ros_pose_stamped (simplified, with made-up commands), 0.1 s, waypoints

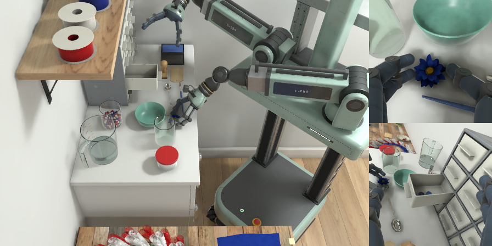R 309 -523 241, 90 29 -32, 40 -84 37, 126, tips 0 -75 146, 12 74 147, -12 74 147. L 439 -314 20, 71 -30 -64, -48 -86 -13, 43, tips 0 30 146, 12 -30 147, -12 -30 147. Camera 1140 397 1083, -49 -46 -74, -70 72 1
right_pose: {position: {x: 0.3087, y: -0.5229, z: 0.2412}, orientation: {x: 0.763, y: 0.283, z: 0.581, w: 0.028}}
right_gripper: {position: 0.1261}
right_thumb: {thumb_x: 0.0000, thumb_y: -0.0749, thumb_z: 0.1456}
right_index: {index_x: 0.0115, index_y: 0.0736, index_z: 0.1467}
right_middle: {middle_x: -0.0115, middle_y: 0.0736, middle_z: 0.1467}
left_pose: {position: {x: 0.4386, y: -0.3138, z: 0.0204}, orientation: {x: 0.869, y: -0.256, z: 0.421, w: 0.048}}
left_gripper: {position: 0.0430}
left_thumb: {thumb_x: 0.0000, thumb_y: 0.0305, thumb_z: 0.1457}
left_index: {index_x: 0.0115, index_y: -0.0297, index_z: 0.1469}
left_middle: {middle_x: -0.0115, middle_y: -0.0296, middle_z: 0.1469}

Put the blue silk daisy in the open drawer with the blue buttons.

right_pose: {position: {x: 0.3093, y: -0.5228, z: 0.2405}, orientation: {x: 0.763, y: 0.283, z: 0.581, w: 0.028}}
left_pose: {position: {x: 0.4388, y: -0.3142, z: 0.0189}, orientation: {x: 0.869, y: -0.256, z: 0.421, w: 0.047}}
left_gripper: {position: 0.0357}
left_thumb: {thumb_x: 0.0000, thumb_y: 0.0260, thumb_z: 0.1445}
left_index: {index_x: 0.0115, index_y: -0.0265, index_z: 0.1458}
left_middle: {middle_x: -0.0115, middle_y: -0.0263, middle_z: 0.1458}
